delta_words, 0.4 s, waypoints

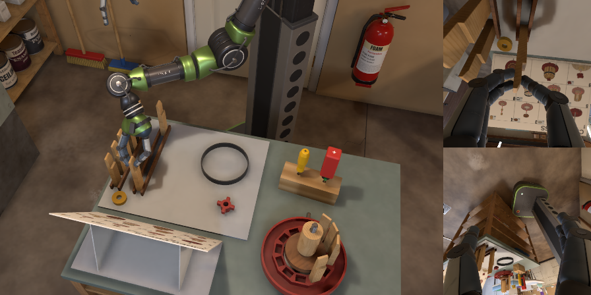R -396 1003 1430, 29 95 -11, 67 -12 73, 126, tips 0 -75 146, 12 74 147, -12 74 147. L -273 1069 758, -18 81 -56, 97 3 -26, 6, tips 0 12 145, 12 -11 147, -12 -11 146. Base. Camera 1233, 0 80 60, 100 0 0

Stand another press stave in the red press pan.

R right 0i500500500 L right 26 up 62 near 25 tipaway 3 cw 2 close 6t500488496i500509496m500509497 B500500500
